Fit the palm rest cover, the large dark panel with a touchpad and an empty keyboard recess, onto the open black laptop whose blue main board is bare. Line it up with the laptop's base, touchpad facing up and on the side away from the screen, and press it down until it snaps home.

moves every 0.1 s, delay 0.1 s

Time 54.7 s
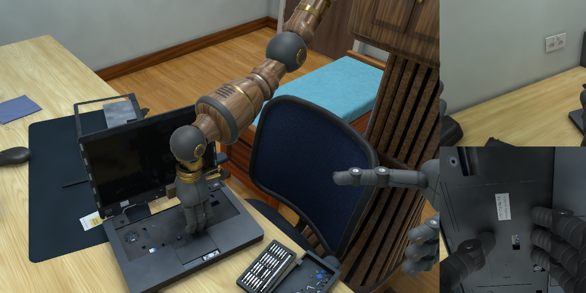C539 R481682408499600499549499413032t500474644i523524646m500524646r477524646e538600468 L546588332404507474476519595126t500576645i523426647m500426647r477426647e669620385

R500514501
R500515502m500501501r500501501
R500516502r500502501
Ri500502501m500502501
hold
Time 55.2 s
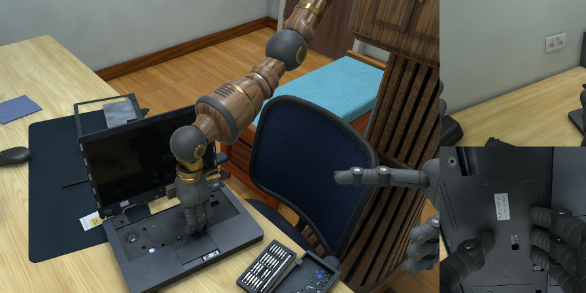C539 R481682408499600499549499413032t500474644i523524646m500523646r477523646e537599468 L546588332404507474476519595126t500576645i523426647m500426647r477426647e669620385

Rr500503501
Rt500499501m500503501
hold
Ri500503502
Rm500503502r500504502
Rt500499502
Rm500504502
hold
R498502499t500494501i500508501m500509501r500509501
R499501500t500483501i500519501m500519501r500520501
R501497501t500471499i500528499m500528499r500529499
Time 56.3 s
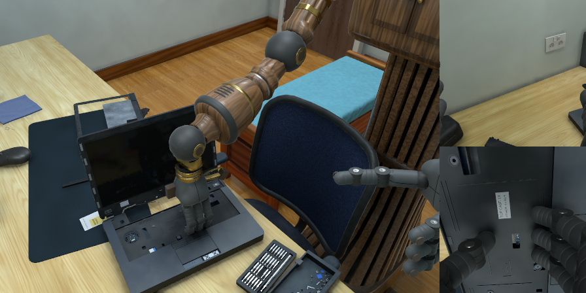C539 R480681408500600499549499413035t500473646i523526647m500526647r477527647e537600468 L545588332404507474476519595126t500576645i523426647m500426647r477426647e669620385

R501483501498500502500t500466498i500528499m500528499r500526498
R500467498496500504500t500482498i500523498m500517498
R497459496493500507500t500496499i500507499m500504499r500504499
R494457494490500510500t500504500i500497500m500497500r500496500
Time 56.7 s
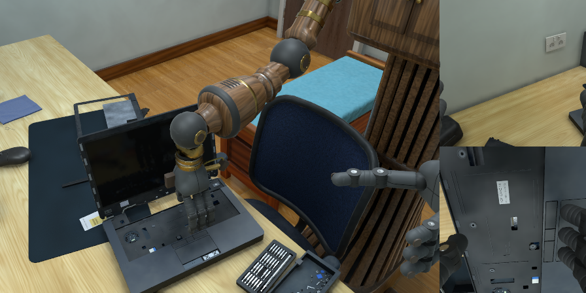C539 R480671407495600494549497413089t500446645i523554646m500553646r477553646e542605471 L545588332404507474476519595126t500576645i523426647m500426647r477426647e669620385

R492456493488500512500i500493501m500495501
R491455493487500512500
R492458494488500511500i500497500m500498500
R493463494489500510500
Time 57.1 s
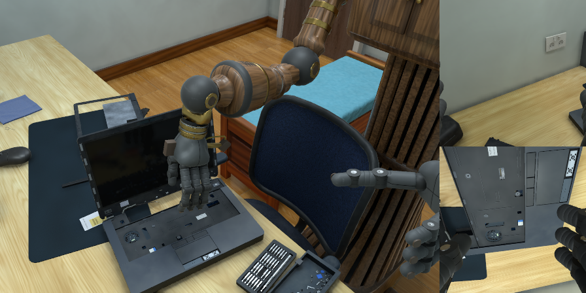C539 R475652404478595476550490414080t500451645i523549647m500548647r477549646e550612475 L545588332404507474476519595126t500576645i523426647m500426647r477426647e669620385

R494473495492500508500
R496483497495500505500
R498492499
R499497500499500501500
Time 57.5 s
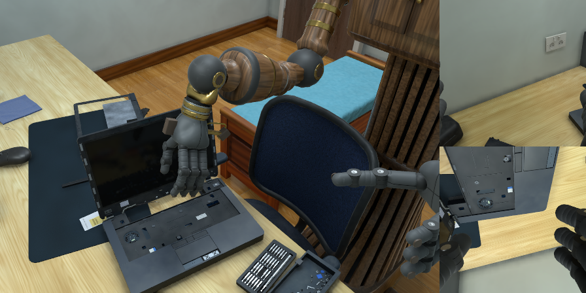C539 R473641402469589466551486415080t500450645i523548647m500548647r477549646e553614476 L545588332404507474476519595126t500576645i523426647m500426647r477426647e669620385

hold
hold
R504505499501500498500t500503500i500496500m500496500r500495500
R509512497503500496500
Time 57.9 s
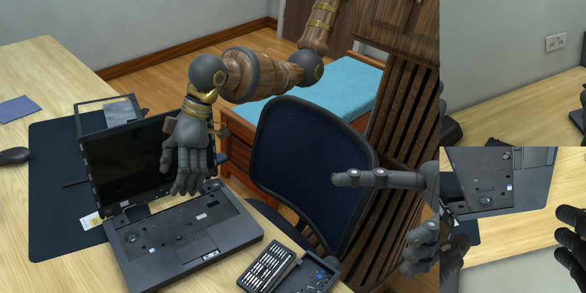C539 R473641402469589466551486415080t500450645i523548647m500548647r477549646e553615476 L545588332404507474476519595126t500576645i523426647m500426647r477426647e669620385

R514519495505500494500t500503500
R518524493506500492500t500501500i500499500m500499500
R520527493507500490500t500509500i500495500m500495500r500495500
R521529493508499489500t500501500i500499500m500499500r500498500
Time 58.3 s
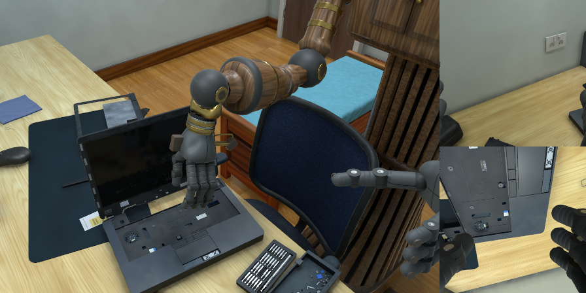C539 R481652399481595475550487414073t500454645i523544647m500544647r477543646e553612472 L545588332404507474476519595126t500576645i523426647m500426647r477426647e669620385

R522530493508499489500t500508500i500495500m500495500r500495500
R522530492507500489500t500498500i500502500m500501500r500502500
R520529493507500491500
R517527494507499493500
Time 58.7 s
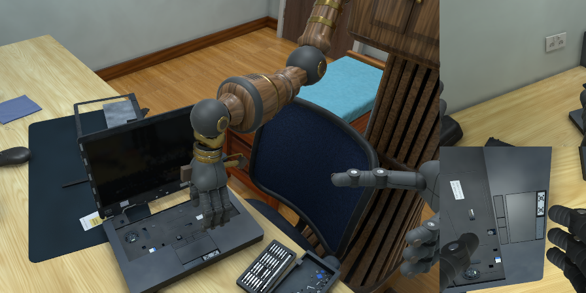C539 R490664396495599485548489413067t500457645i523542647m500541647r477541646e552609469 L545588332404507474476519595126t500576645i523426647m500426647r477426647e669620385

R513524494507500495500i500501500m500502500
R509521494506500498500
R505517496505500500500
R503512498504500501500
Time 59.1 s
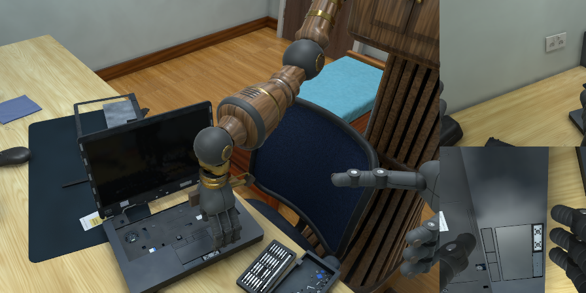C539 R495675394501600495548496413071t500455645i523543647m500543647r477543646e548603463 L545588332404507474476519595126t500576645i523426647m500426647r477426647e669620385

R501505499
R500501500500500501500
hold
hold
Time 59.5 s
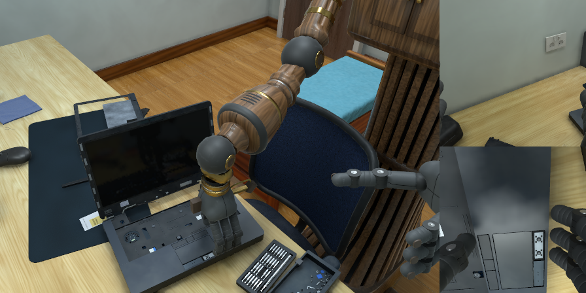C539 R495677394500600498548498412071t500455645i523543647m500544647r477543646e547600461 L545588332404507474476519595126t500576645i523426647m500426647r477426647e669620385

hold
R500502500
R500504500500499500500
R500504500
R501503500
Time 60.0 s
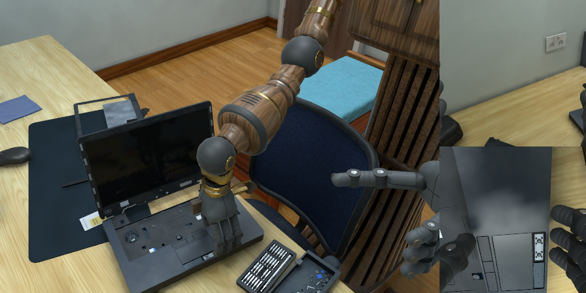C539 R495678394499600498549498413071t500455645i523543647m500544647r477543646e546599461 L545588332404507474476519595126t500576645i523426647m500426647r477426647e669620385

R500503500
R500504500
R500503500
R500503500
